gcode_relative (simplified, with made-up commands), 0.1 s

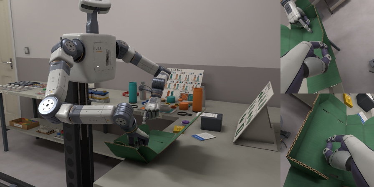R 510 -246 814, 0 -6 -100, 7 100 -6, 0, tips 33 78 95, 29 111 121, 6 40 64, -10 38 59, -22 37 54. L 409 50 858, -1 5 -100, -19 98 5, 0, tips 33 -78 94, 29 -109 122, 6 -40 64, -10 -38 59, -22 -37 55. Base. Camera 1060 -1052 1280, -53 82 -20, 84 55 0

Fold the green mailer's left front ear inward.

T2 G91 G1 X7.1 Y-12.4 Z3.7
